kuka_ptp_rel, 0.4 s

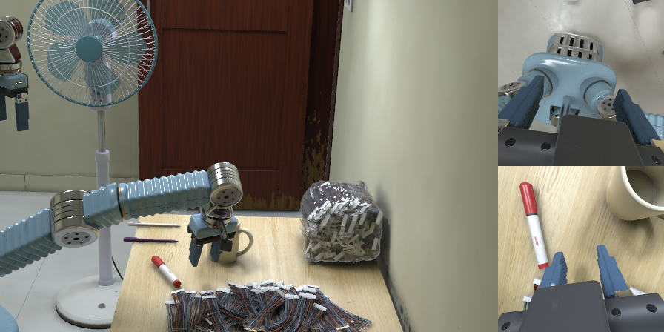R joints 57 34 36 38 -17 107 -106, 449 -587 759, 11 36 -93, 95 -30 0, 42. L joints -70 19 -20 64 -7 113 48, 312 -22 967, 0 0 -100, 0 -100 0, 94. Torso joints 255. Camera -614 -1696 1571, 69 63 -36, 69 -72 4

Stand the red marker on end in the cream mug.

R: PTP_REL {A1 1.16, A2 0.44, A3 -0.23, A4 3.02, A5 0.36, A6 -3.11, A7 -0.28}
